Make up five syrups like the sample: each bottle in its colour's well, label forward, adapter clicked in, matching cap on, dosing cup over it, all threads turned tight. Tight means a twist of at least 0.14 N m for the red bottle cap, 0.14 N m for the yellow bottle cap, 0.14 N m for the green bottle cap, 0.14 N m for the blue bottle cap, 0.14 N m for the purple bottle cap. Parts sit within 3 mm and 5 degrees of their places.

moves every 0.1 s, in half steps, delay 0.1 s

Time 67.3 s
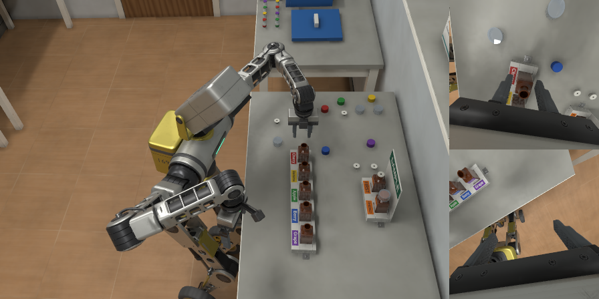C550 R482790417500600500463500407110e416752396 L547840553500600500600500494044e515793622

L501528627500498500500
L501526627
L501526627501498499500e403504528
Re501500501 L503528626503498500500e415506518
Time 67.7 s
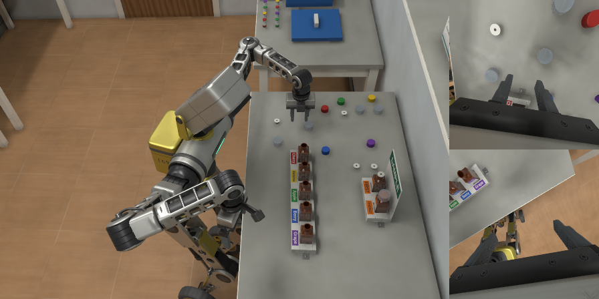C550 R482790417500600500463500407110e416752396 L547846581500600499600500495044e492794631

L503526626e428502511
L503526626500498500500e442498508
L500528626e455500503
L501526624e469500503
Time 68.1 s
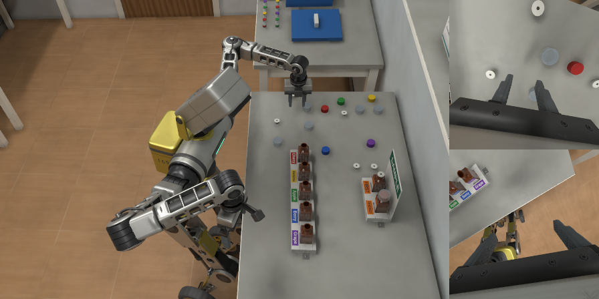C550 R482790417500600500463500407110e416752396 L548852608500600499600500497044e479794632

L501526619e482500502
L502520598501498499500e493500501
L502516569e499502501
L500508537e500504497
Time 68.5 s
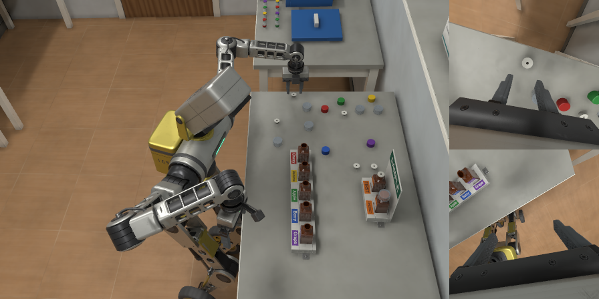C550 R482790418500600500463500407110e415752396 L548857631500600499600500498044e476794632

hold
hold
hold
hold
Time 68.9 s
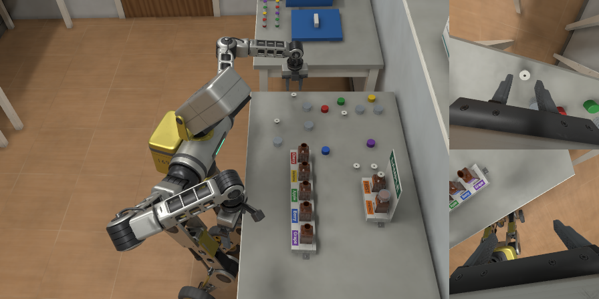C550 R482790417500600500463500407110e416752397 L548857634500600500600500497044e476795632

hold
hold
L501518501
L501536501
L500542500
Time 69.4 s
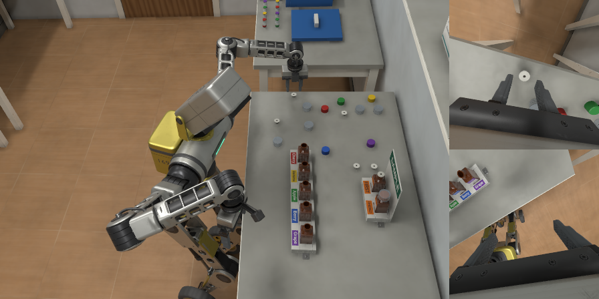C550 R482790417500600500463500407110e416752397 L548861634500600500600500498044e477795632

L500536500
L500520500
hold
hold
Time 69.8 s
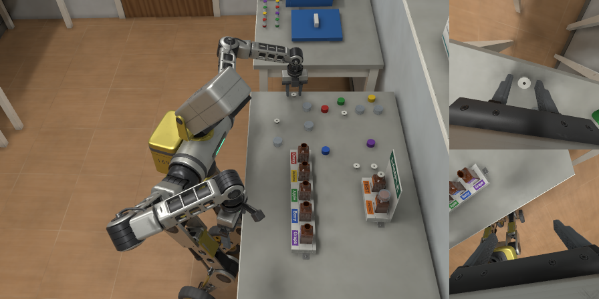C550 R482790417500600500463500407110e416752397 L548866634500600500600500498044e478795632

L500500500500500500460
L500500500500500500460
L500500500500500500473
hold
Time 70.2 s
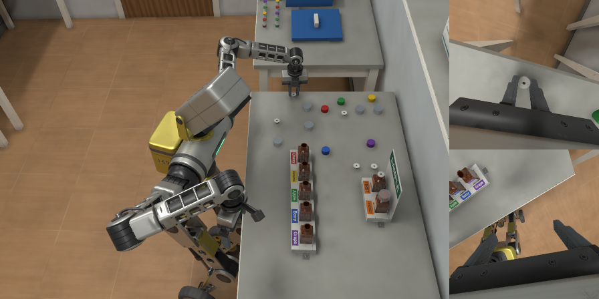C550 R482790417500600500463500407110e416752397 L548866634500600500600500497023e478795632

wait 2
L500474492
L500448480
L499438446e494500500
L501440414e503504500
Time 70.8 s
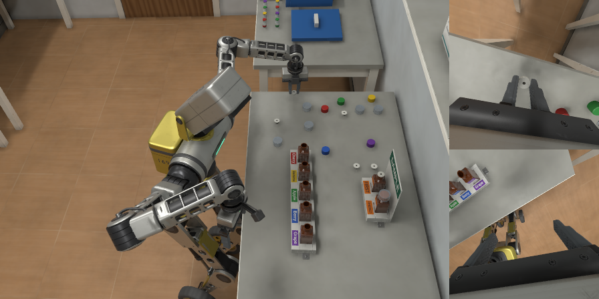C550 R482790417500600500463500407110e416752397 L548859631500600500600500498023e476794632

L500450394e514502500
L500460385e525500500
L499468381e540500500
L499470381e551500497
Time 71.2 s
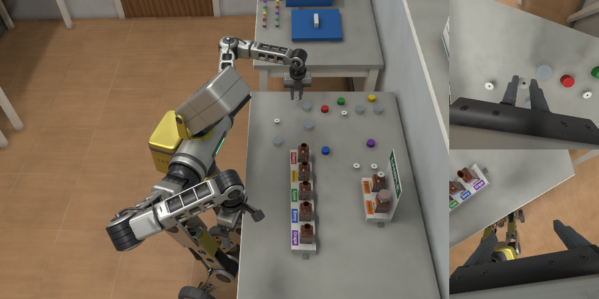C550 R482790417500600500463500407110e416752396 L548849608501600500600499498023e479794632

L499472381e564500492
L499472381499500501500
L500472383
L502472381
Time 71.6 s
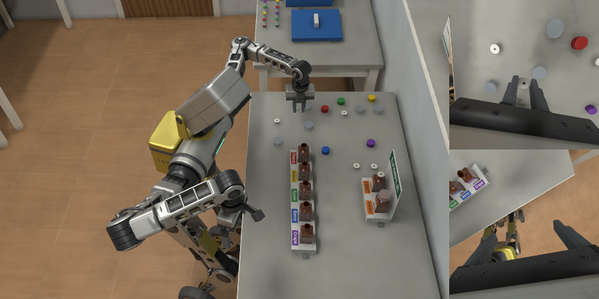C550 R482790417500600500463500407110e416752396 L548842579500600500600500497023e497794630

L499472381
L499472381
L500474383
L500478388e595484431
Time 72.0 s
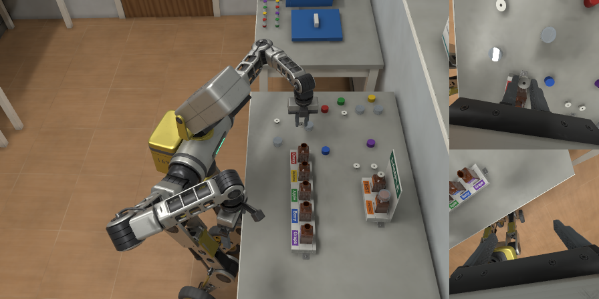C550 R482790417500600500463500407110e416752396 L548836554500600500600500497023e520792619

L499492412
L499504443
L500506472
hold
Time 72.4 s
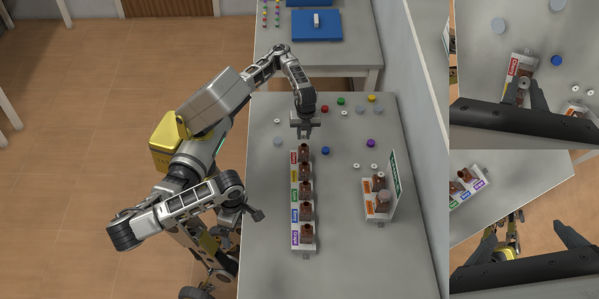C550 R482790417500600500463500407110e415752396 L547835540500600500600500497023e530790610

L500500500
hold
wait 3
L501502499
L503504494
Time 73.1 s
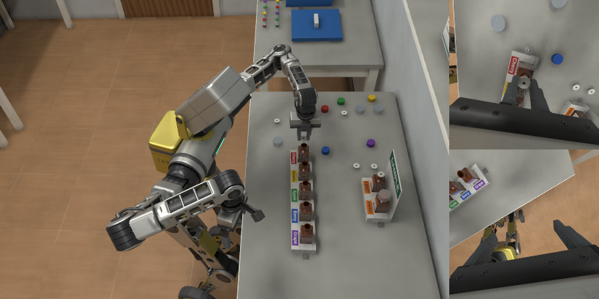C550 R482790417500600500463500407110e416752396 L547835540500600500600500497023e531791609

L503506491
L501508493
L501508493
L501508493
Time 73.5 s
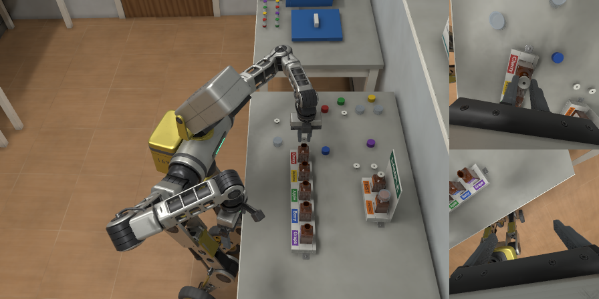C550 R482790417500600500463500407110e415752396 L548836539500600500600500498023e531791608

L501508493
L500510494
L500510497
L501510499
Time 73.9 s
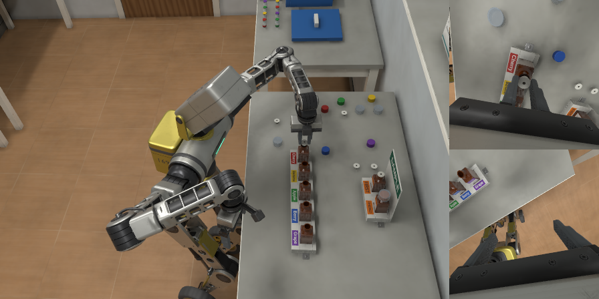C550 R482790417500600500463500407110e415752396 L548838537500600500600500498023e533791607

L500510500
L500512500
hold
L500504500
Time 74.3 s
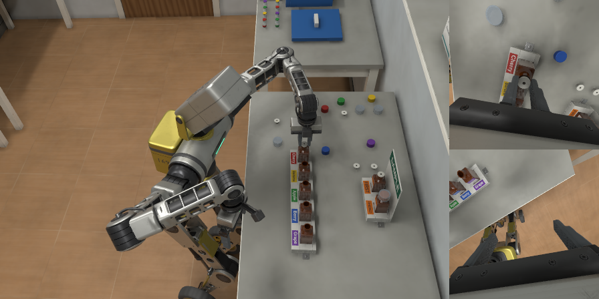C550 R482790417500600500463500407110e415752396 L548840537500600500600500497023e533792607

hold
hold
hold
L500500500500500500510
L500500500500500500507
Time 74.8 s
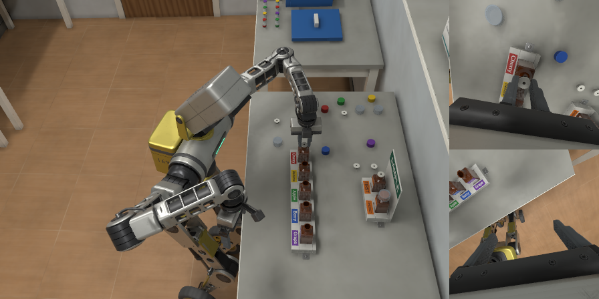C550 R482790417500600500463500407110e415752396 L548841537500600500600500497023e533792607

hold
hold
L500496500
L500488500
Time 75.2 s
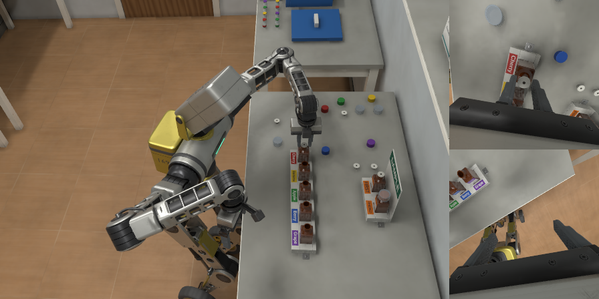C550 R482790417500600500463500407110e416752396 L548841537500600500600500497030e533792607

L501486499500500500483
hold
hold
hold
